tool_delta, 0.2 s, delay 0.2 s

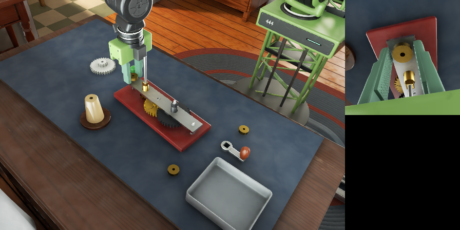R -89 537 649, 0 100 0, 67 0 74, 33. Camera 606, 4 73 69, 100 -5 0

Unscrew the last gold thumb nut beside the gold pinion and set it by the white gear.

R500500500500500575500
